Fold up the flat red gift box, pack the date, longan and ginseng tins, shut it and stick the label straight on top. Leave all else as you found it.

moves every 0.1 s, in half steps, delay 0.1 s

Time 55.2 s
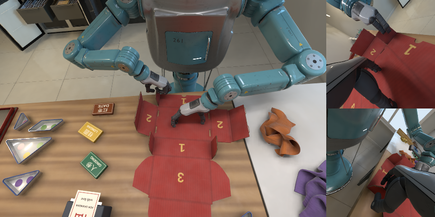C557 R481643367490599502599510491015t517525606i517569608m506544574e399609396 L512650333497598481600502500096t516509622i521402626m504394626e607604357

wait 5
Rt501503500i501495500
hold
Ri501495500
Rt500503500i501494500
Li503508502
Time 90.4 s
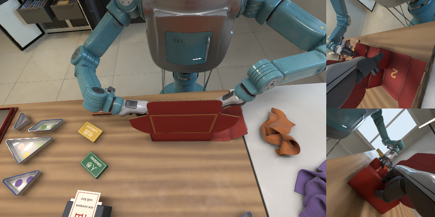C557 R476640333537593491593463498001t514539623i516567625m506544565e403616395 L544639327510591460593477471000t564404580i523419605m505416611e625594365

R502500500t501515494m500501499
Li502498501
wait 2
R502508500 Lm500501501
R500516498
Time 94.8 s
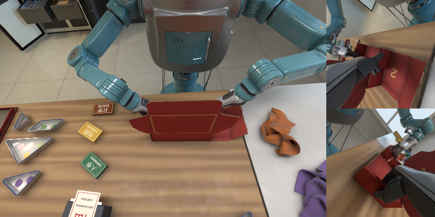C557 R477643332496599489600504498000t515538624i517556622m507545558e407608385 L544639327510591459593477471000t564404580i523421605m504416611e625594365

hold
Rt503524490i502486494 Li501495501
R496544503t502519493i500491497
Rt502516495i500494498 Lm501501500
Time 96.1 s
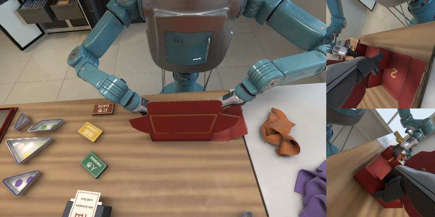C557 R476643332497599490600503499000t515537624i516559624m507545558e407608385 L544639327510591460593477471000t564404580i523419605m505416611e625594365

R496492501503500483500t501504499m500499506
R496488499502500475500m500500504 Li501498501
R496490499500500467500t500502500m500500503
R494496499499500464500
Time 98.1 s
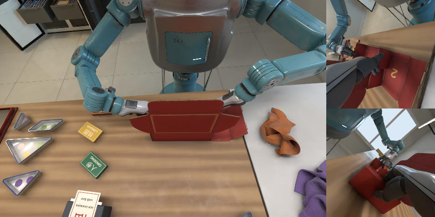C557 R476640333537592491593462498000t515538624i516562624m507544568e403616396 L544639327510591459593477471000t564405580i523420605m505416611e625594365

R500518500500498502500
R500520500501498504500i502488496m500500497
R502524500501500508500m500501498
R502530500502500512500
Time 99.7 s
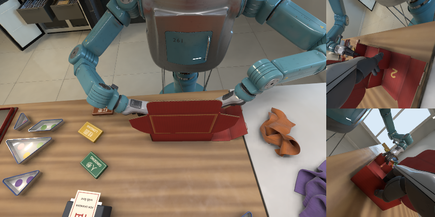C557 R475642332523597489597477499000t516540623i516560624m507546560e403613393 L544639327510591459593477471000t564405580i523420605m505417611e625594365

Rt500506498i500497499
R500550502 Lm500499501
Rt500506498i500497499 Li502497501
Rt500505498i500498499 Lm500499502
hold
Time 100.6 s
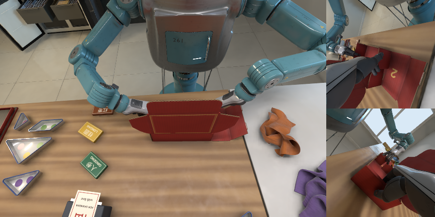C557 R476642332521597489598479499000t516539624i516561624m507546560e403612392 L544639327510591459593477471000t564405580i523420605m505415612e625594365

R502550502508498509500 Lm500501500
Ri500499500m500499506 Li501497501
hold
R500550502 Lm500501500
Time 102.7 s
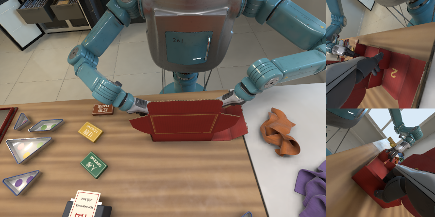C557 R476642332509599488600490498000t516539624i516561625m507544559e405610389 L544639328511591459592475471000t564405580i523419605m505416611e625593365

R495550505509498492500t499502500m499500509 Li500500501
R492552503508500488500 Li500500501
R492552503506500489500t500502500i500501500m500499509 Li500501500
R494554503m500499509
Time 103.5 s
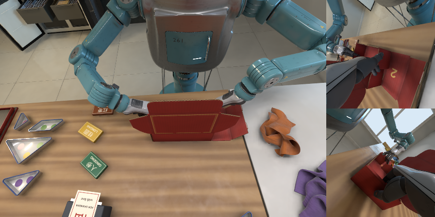C557 R476642332521597488598478499001t515538624i516563625m507544562e403613392 L544639328512591459592475471000t564405580i523420605m505417611e625593365

hold
hold
hold
hold
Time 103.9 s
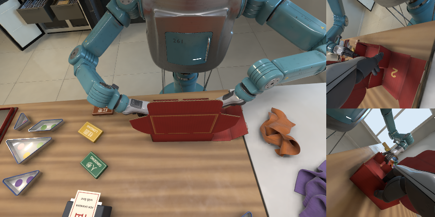C557 R476641331522597487597478499001t515538624i516564625m507543569e403613393 L544639327511590459592476470000t565405580i523419605m506416611e625593365

R499536506507498505500 L500504500i500501500m499500501
R500558510512498508500
R498560511
R496560511
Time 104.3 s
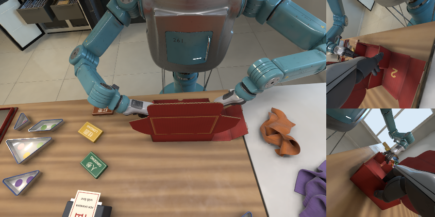C557 R476642332521597489598478499001t515538624i516564625m507545565e404613392 L545638327511590459592475471000t565405580i523420605m505416611e625593365

Rm499499506
R499504496500500500500 L499502496500500500500
Lm500499500
R501506496 Lt499499499i500499500
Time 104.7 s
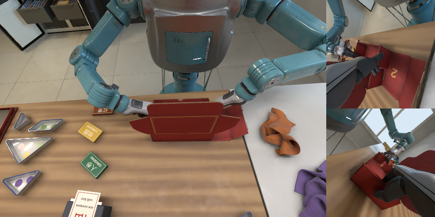C557 R476641331522597488598478499001t515538624i516565625m506544569e404613392 L544638327510591459592476470000t565405580i523420605m505416611e625593365

hold
Lm501500500
hold
L500506498
L500508498
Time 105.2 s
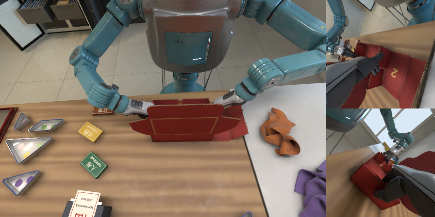C557 R476641331522597488598478499001t515538624i516565625m506544569e404613392 L544638327510590459592476470000t565404580i523419605m505416611e625593365

L502508498i500501500
L502510498
L502510498
L504510497
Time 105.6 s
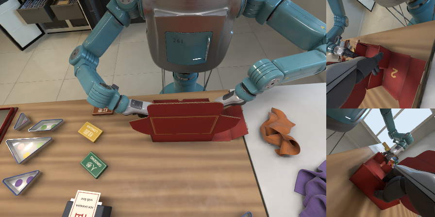C557 R476641331522597488598478499001t515538624i516565625m506544569e404613392 L544639327510591459592476470000t565404579i523420605m505415611e625593365

L504510497t499500500m499501500
hold
Lm499502500
hold
Rt500504499i500496499m500500502 Lt499499501
R500510500506498499500t501508497i501491498m500500501 Li500499499
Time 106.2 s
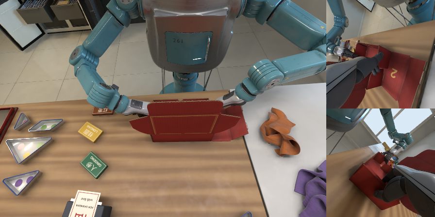C557 R476641331522597488598478499001t515538624i516565625m506544569e404613392 L544639327509591459592477470000t564405579i523420605m505415611e626594366

R500510500508496499500t501513495i502486496m500500498 Lm499502501
R500510500506496499500t501514495m500500497 L501504496t499500500m499503501
Ri501491497m500500497 L501498496t497499500i501499500
R500508500t502514495i501493498m500500497 L503488495
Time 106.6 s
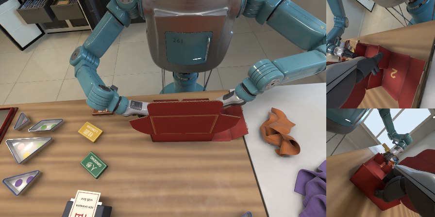C557 R476641331523597491597477500000t515539624i516559624m506545567e405613391 L544639327509591459592477470000t564404580i523420604m505415611e626594366

Rm500500497 L502478498t499499499
Rm500500497 L501474504m500501500
L501480514t501501499i500501501m501499500
L500490524t501501500m501498500
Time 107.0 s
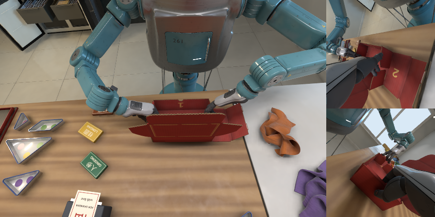C557 R476641331523597492597477500000t515540623i516560624m506545564e405613391 L545635327511590459592476470000t563403580i524419604m504418611e626592365

L499500529t501501500i499501500
L500514520
L499522508t501500500
L498522500
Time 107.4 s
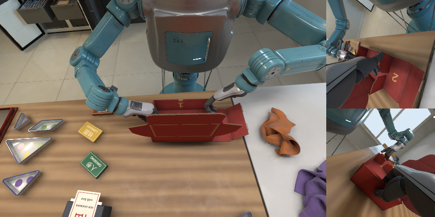C557 R476641331523597492597477500000t515540623i516560624m506545563e405613391 L545635332511590458592475471000t564404580i523420605m505416611e627592366

L500520498
Li501498502
Li502496502
hold
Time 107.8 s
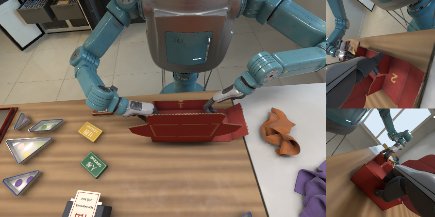C557 R476641331523597492597477500000t515540623i516560624m506545563e405613391 L544637332510591459593477471000t565404580i522423603m505416611e627593367

Li502495502
Li502495502
R500508500 L499502504
R500514500 L495478507501500496500i503494503
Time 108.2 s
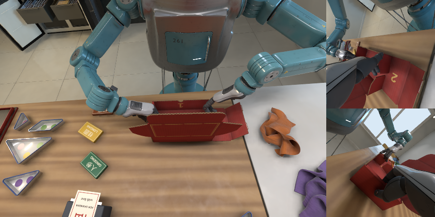C557 R476641331523597492597477500000t515540623i516560624m506545563e405613391 L544637332510591459593477471000t565404580i522422604m505416611e627593367

R500522500500502502500 L480456514499496494500
R500528500 L447458520499488492500i501499500
R500534502503500504500t501511496i501491497 L416474528500482490500i499503499e413480436
R500538502505500505500 L402484530502478487500i498503498
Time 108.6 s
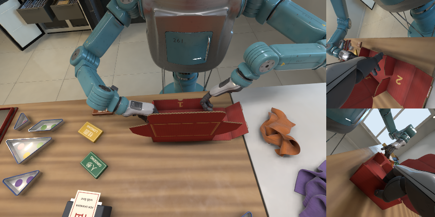C557 R476642331523597490597477499000t515540623i516560624m506546563e405613391 L539630335515590459593474475000t565404580i525416607m505416611e622590362

R500540502505500507500 L400486530502476487500
R500544502503500508500 L399486528502476487500
R500546500 L401486526500478490500
R500546502505500505500 L404490519501484492500
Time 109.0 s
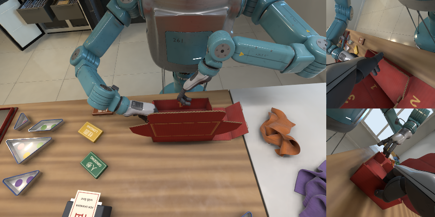C557 R476642331521597490598479499000t515540623i516559624m506546562e405613391 L517626343531588465593464492000t564404580i523419605m505416611e590585347

L406496511501488496500
L411502500502494498500
R498544502 L419506490
L438516483
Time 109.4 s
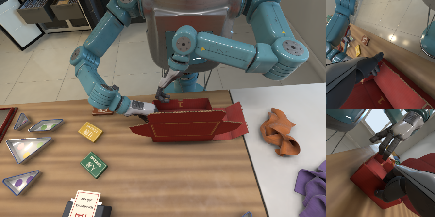C557 R476642331520597489598480499000t515540623i516559624m506546561e405613391 L500625346537587468592460499000t564404580i523419605m505416611e573584346

L458524481
L479518486
hold
hold
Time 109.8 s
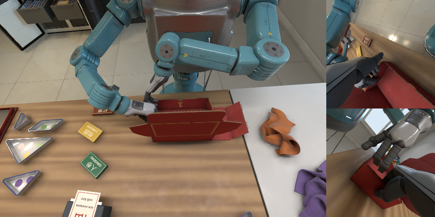C557 R476642331520597489598480499000t515540623i516559624m506546561e405613391 L490628343537587468592460499000t564404580i523419605m505416611e564585347

hold
hold
hold
L499502494
hold
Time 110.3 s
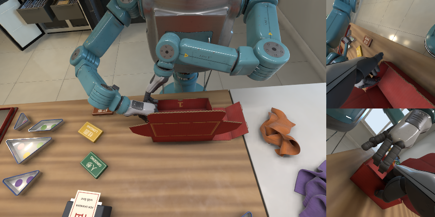C557 R476642331520597489598480499000t515540623i516559624m506546561e405613391 L490628343537587467592461499000t564404580i523419605m505416611e564585347

L499502494
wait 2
L499508496
L499514496
L499516496
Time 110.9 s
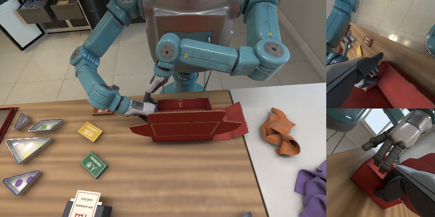C557 R476642331520597489598480499000t515540623i516559624m506546561e405613391 L490629343537587467592461499000t564404580i523419605m505416611e564585347

L499516496
L499516496
L499516496
hold
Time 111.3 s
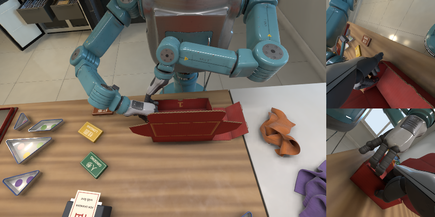C557 R476642331520597490598480499000t515540623i516559624m506546561e405613391 L490631343537587467592461499000t564404580i523419605m505416611e565587347

hold
R498546502 Lm500499500
R500548502505498505500t501509497i501494498
R500548502505498507500t501508497i501495498
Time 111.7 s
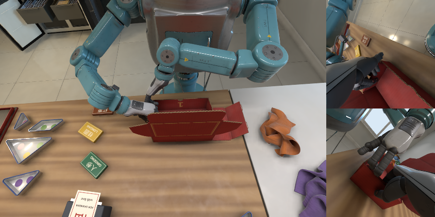C557 R476642331520597489598480499000t515540623i516559624m506546561e405613391 L490632343536587467592461499000t564404580i523419605m505416611e565587347

R498550502t501508498i501496499
R498550502507500505500t500507498
Ri500497499
Lm500499500
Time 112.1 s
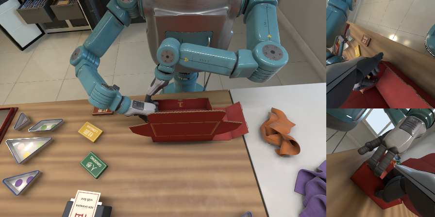C557 R476642331519598489598481500000t515539624i517559624m506546561e405613390 L490632343536587467592461499000t564404580i523419605m505416611e565587347

hold
Rt500507498i500498499
R498548502t500505499i500498500m500499502 L501500496
R501540504508498511500t500502500i500499500m500500501 L510478500500500500500e509480496
R503530506507498515500t500499500i500501500 L525454504503500504500
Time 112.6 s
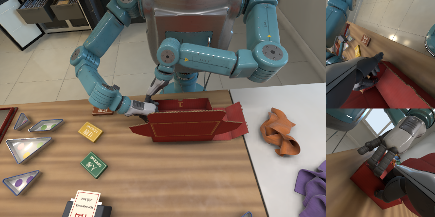C557 R476642331519598489598481500000t515538624i516559624m506546560e405613390 L490632343536587467592461499000t564404580i523419605m505416611e565587347

R503522508505498515500m500500501 L557456498507500515500
R504516509504498513500t500499499i500502500 L589474486511500526500
R506512509504498511500t500498499i500503500 L606488481514500532500
R503508506503498508500t501491500i500507501m500500504 L608494480514498534500
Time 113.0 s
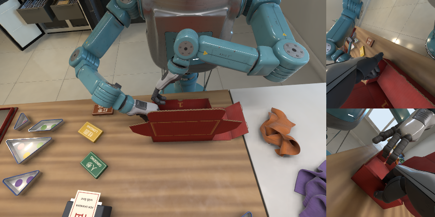C557 R477642331510599491599490500002t515536624i516560624m506546559e406611388 L501624342527592471596471497000t564404580i523419605m505415611e581586346

R501498504t501489500i500507501m500498510 L608496478514498532500
R500484502502500500500t501489500m500498513 L610496478514500532500
R502454500500500500500t500495501i499502501m500499513 L610498478516500534500e633518584
R508430499499500504500t500499500m500500507 L610498478516500534500
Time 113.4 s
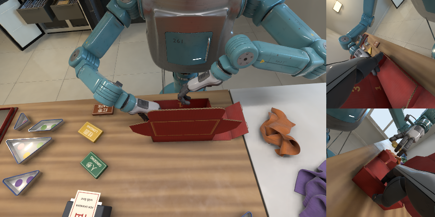C557 R477640332508599492600492501016t515525624i516568625m506544570e407609386 L526623338500598482600500496000t564404580i523419605m505415611e620595362

R535438500497502507500m500500502 L610498478514498532500
R563460499494506509500t500501500 L610500478514498532500
R583484497491508508500 L610500478514500532500
R587506496489508506500e544498464 L602498479512500532500
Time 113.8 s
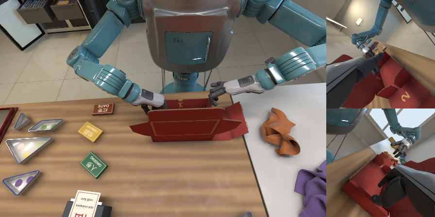C557 R484629332503599490600497499016t516525624i515568626m506544574e410605380 L545622335478597491598522498000t564404580i523419605m505415611e635595377

R563544499493506505500 L563498487508500521500
R531574501494504503500
R508588501 L498502500
R500582500
